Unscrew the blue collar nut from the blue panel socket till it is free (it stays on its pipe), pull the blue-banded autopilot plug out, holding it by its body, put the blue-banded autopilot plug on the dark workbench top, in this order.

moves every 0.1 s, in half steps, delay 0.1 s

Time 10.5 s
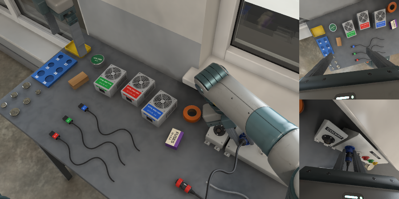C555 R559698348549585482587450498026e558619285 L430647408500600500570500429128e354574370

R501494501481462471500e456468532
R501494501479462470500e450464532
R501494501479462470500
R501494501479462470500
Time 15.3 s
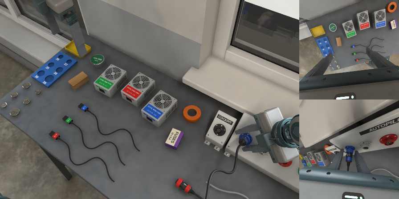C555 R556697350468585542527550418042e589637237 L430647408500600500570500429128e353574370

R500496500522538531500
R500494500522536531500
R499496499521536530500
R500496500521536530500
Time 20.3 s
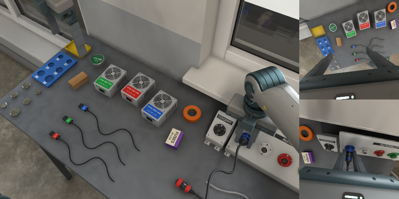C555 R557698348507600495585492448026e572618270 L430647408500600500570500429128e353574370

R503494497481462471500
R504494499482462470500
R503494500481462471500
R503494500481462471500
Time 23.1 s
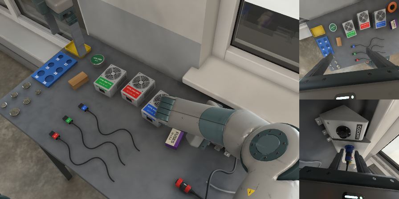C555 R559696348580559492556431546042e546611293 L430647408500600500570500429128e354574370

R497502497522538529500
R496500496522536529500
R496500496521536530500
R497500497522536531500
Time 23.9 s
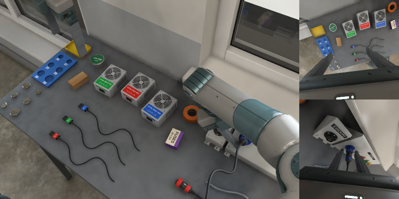C555 R558697347550585482586449500042e558613284 L430647408500600500570500429128e354574370

R497498497521538530500
R497500497522538531500
R497500497522536531500
R496500499522536531500
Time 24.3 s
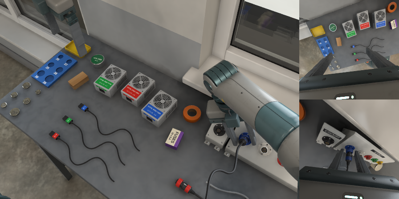C555 R558697347531594485591466476042e565615278 L430647408500600500570500429128e353574370

R496498499521536530500
R496498499521536530500
R496498499522536529500
R496500499521538530500
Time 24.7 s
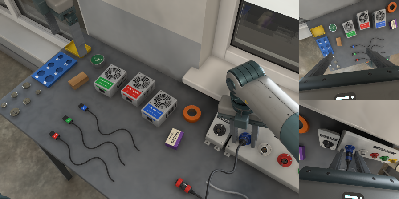C555 R557697348512599492588486454042e572618270 L430647408500600500570500429128e353574370

R497498500521538530500
R497498500522538531500
R497498500522536531500
R497498500522536531500
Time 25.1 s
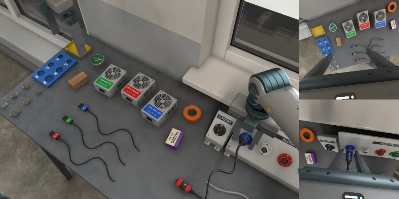C555 R557698348495600504576506436042e579622261 L430647408500600500570500429128e353574370

R497496500521536530500
R497496500521536530500
R497496500521536530500
R497498500522536531500
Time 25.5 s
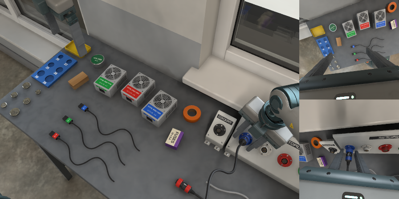C555 R556697349481596518559526424042e584628251 L430647408500600500570500429128e353574370

R499496501522536531500
R499496501522538531500e525536434
R499496501522538531500
R497496500521538530500
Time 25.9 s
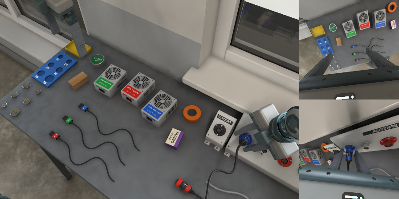C555 R556697349470589535536544418042e589634240 L430647408500600500570500429128e353574370

R497496500521536530500
R500494500522536529500
R500496500524536530500
R500496500524536530500
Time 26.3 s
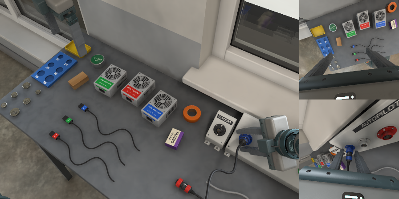C555 R556697350466578552510558419042e591640229 L430647408500600500570500429128e353574370

R499496501522536531500
R500494500522536531500
R500496500522536531500
R500494500522536531500
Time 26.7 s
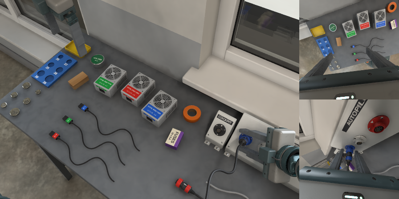C555 R556696350466565568484567428042e591648219 L430647408500600500570500429128e353574370

R500494500522536531500
R501494499521536530500
R501496499519532526500
R499496499515524519500
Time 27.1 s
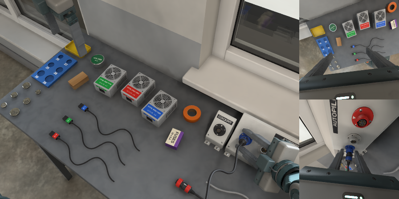C555 R556696351472550582458570442042e590655211 L430647408500600500570500429128e353574370

R499496499510516513500
hold
hold
R500498497
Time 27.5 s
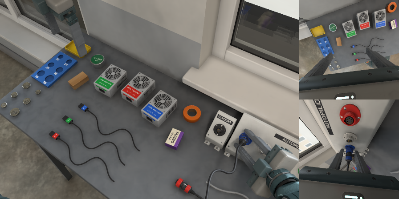C555 R556695351476544587448570451042e588660209 L430647408500600500570500429128e353574370

hold
hold
R500500497497494494460
R497500497493486490460
R499498499488476481474
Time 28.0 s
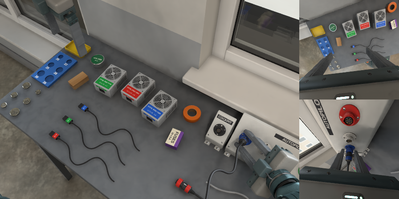C555 R556696350476545586450570449026e589658209 L430647408500600500570500429128e353574370

R497500497483470474500
R499500496482466470500
R499500496481464469500
R499500496479464470500
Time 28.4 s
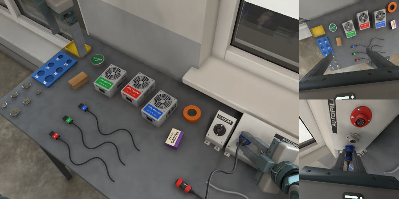C555 R556696350469557576469570435026e591648216 L430647408500600500570500429128e354574370

R499500496481464469500
R499500496482464470500
R499500496482464470500
R499500496481464471500
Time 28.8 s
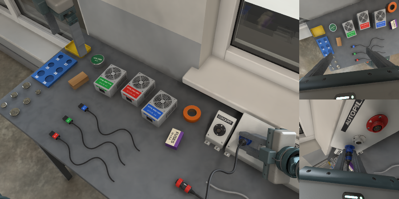C555 R556696350465571561495564423026e591641225 L430647408500600500570500429128e353574370

R500500497481462469500
R500500497481462469500
R501500496481462469500
R501500496482462470500
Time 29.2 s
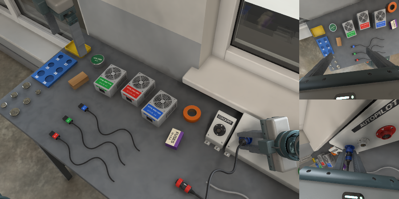C555 R556697349467584544522552418026e589634236 L430647408500600500570500429128e353574370

R501500496482464470500
R501500496482464470500e475458566
R501500496482462470500
R501500496481462471500
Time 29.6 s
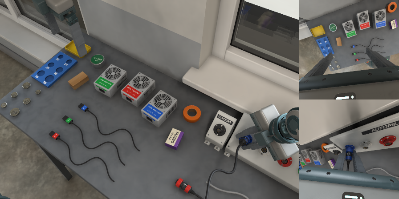C555 R556697349475593527546536419026e586627247 L430647408500600500570500429128e353574370

R501500496481462471500
R501498496481462471500
R501498496482462470500
R501498496481462471500
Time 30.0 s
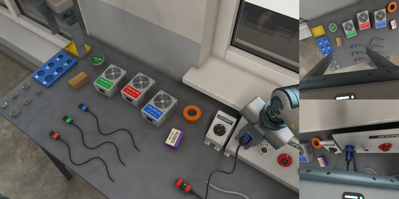C555 R556697348487598511567517428026e580622258 L430647408500600500570500429128e353574370

R503498497481462471500
R503498497481462471500
R503498497481462471500
R503498497481462471500
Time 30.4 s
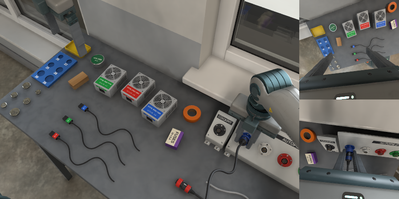C555 R557697348503600497582496443026e574617268 L430647408500600500570500429128e353574370

R503498497481462471500
R503498497481462471500
R503498497481462471500
R503498497481462471500
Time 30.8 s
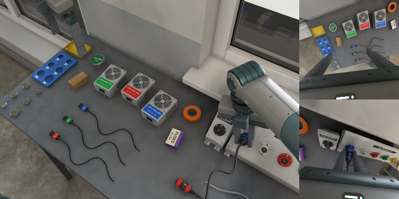C555 R557697347521597488590476463026e566614276 L430647408500600500570500429128e354574370

R503498497481462471500
R503496497481462471500
R503496497481462471500
R504496499479462473500
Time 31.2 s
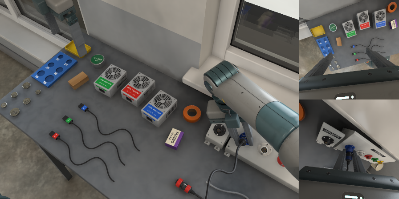C555 R558697347540590483589457486026e560612283 L430647408500600500570500429128e354574370

R504496499479462473500
R503496500479462473500
R503496500481462471500
R503496500481464471500
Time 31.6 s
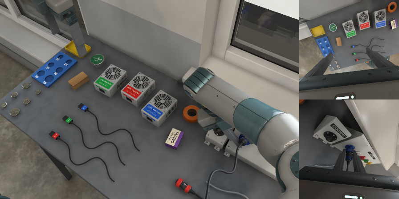C555 R559697347558579483581443511026e553611288 L430647408500600500570500429128e354574370

R503496500479464473500
R503496500479464473500
R503496500478462471500
R503496500478462471500
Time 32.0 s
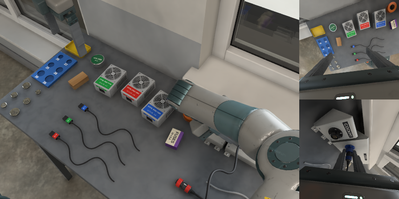C555 R559696347573567487566433533026e547610292 L430647408500600500570500429128e354574370

R503496500479464473500
R503496500482470476500
R501496499485476481500
R501498499490484490500
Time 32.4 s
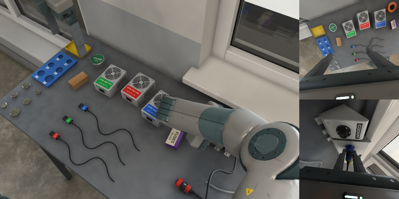C555 R559696347585553496547429553026e543609295 L430647408500600500570500429128e354574370

hold
hold
hold
R500500497503506506516
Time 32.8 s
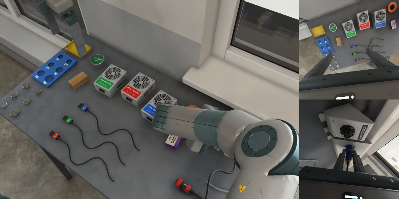C555 R559696348587550499542429557026e542609295 L430647408500600500570500429128e354574370

R499500496507512510500
R499502496512522519500
R497500494518530524500
R497500494521534530500
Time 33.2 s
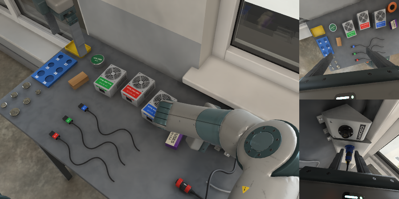C555 R559696348583555495550430550042e544609294 L430647408500600500570500429128e354574370

R499500496521536530500
R497502497521536530500
R497502497521538530500
R496502496522538531500
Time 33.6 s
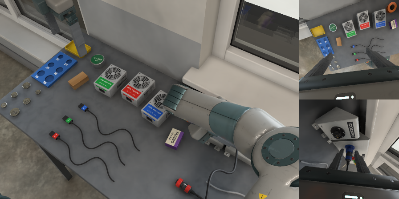C555 R559696347571569486570435530042e550610291 L430647408500600500570500429128e354574370

R496500496522536531500
R497500497522536531500
R497500497521536530500
R497500497521536530500
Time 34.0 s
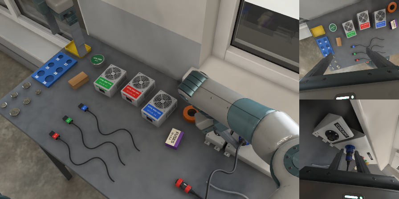C555 R558697347554582483584446506042e556611286 L430647408500600500570500429128e354574370

R496500499521536530500
R496500499521536530500
R496500499521538530500
R497500497521538530500
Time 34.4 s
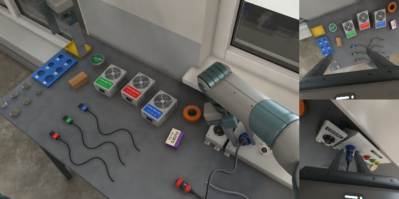C555 R558697347536592484590461482042e563613280 L430647408500600500570500429128e353574370

R497498497522538531500
R496498499522536531500
R496498499522536531500
R497500500521536530500
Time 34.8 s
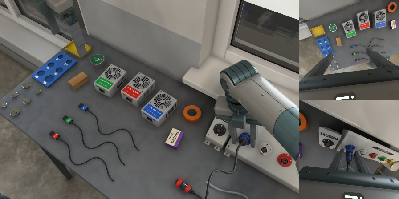C555 R557697347517598490589481459042e570615272 L430647408500600500570500429128e353574370

R497498500521536530500
R497498500521536530500
R496498499521538530500
R497498500522538531500
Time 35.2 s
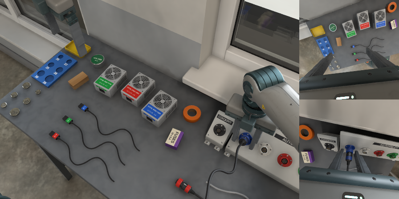C555 R557697348499600500580501440042e577619264 L430647408500600500570500429128e353574370

R497498500524538530500
R497498500522536531500
R497496500521536530500
R497496500521536530500
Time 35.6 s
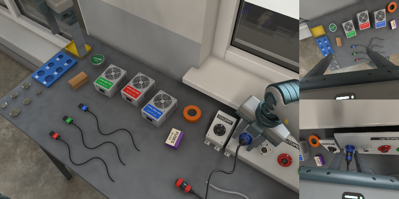C555 R556697348484598515564522426042e583625253 L430647408500600500570500429128e353574370

R499496501521536530500
R499496501522536531500
R499496501522536531500
R499496501522538531500
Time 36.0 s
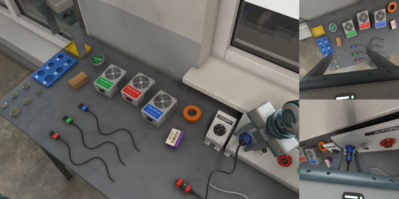C555 R556697349473591531542540419042e588631242 L430647408500600500570500429128e353574370

R497496500521536530500e519538434
R499496501522536529500
R500496500522536531500
R500496500522538531500
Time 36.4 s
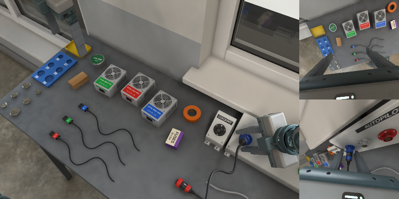C555 R556697349467581548517555418042e591637231 L430647408500600500570500429128e353574370

R500496500522538531500
R500494500524536530500
R500494500524536530500
R500494500522536531500
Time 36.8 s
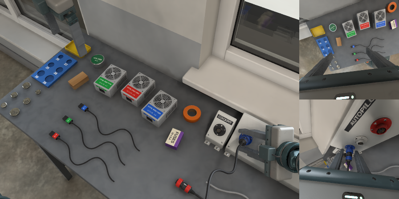C555 R556696350466568565490566425042e592644221 L430647408500600500570500429128e353574370

R500494500521536530500
R500496500521536530500
R500496500521536530500
R499496499519530526500
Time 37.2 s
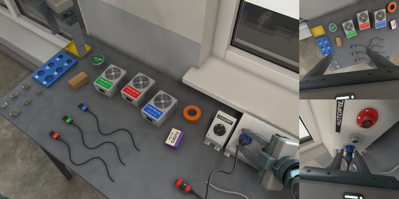C555 R556696350471554579464570438042e591651213 L430647408500600500570500429128e353574370

R499494499517524520500
R500496497510516513500
hold
hold
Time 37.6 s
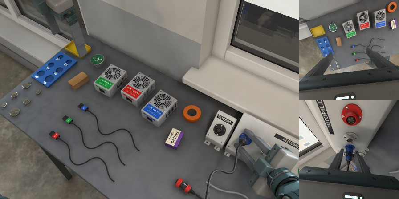C555 R556695350476545586449570450042e589659209 L430647408500600500570500429128e353574370

R499498499
hold
hold
R500498497497494494460
R499498496494486489460e514454520
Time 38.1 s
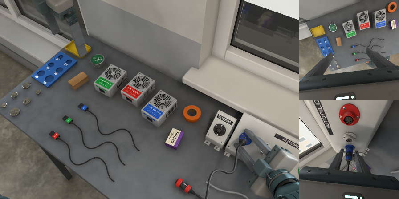C555 R556695351477544587448570450042e589659209 L430647408500600500570500429128e353574370

R499500496488476481460
R499500496485470476500
R499500496481466471500
R499498496479464470474
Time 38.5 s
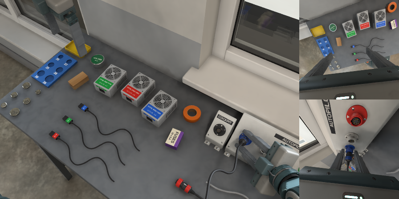C555 R556696350471553580463571440026e592648214 L430647408500600500570500429128e354574370

R499500496479464470500
R499500496479464470500
R499500496479464470500
R499500496479464470500
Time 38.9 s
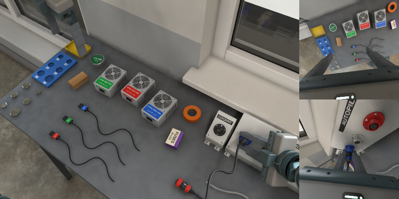C555 R556696350465567565488566426026e592641223 L430647408500600500570500429128e353574370

R499500496479464470500
R499500496481464469500
R500498494479464470500
R500498494479464470500
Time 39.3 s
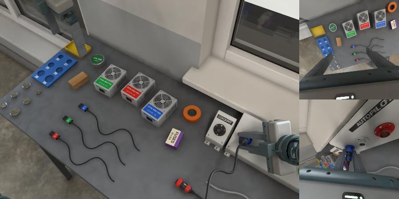C555 R556697349466580549515556419026e590634233 L430647408500600500570500429128e353574370

R500498494479464470500
R500498494482464470500
R500498494481464471500
R500498494479464470500
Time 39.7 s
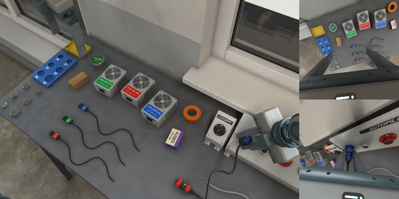C555 R556697349472591532541541419026e587628244 L430647408500600500570500429128e353574370

R500498494479462470500
R501498496481462469500
R501498496481464471500
R501498496481464471500
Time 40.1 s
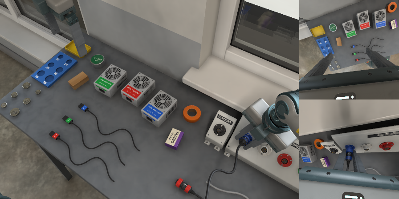C555 R556697348483597515563523426026e582622255 L430647408500600500570500429128e353574370

R501498496481464471500
R501498496481462469500e455466563
R501498496479462470500
R501496496479462470500
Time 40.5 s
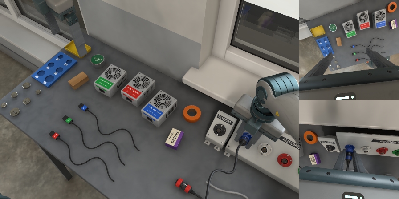C555 R557697348498600501579502439026e575616266 L430647408500600500570500429128e353574370

R501496496479464470500
R501496496481464471500
R501496496481464471500
R501496496481462471500
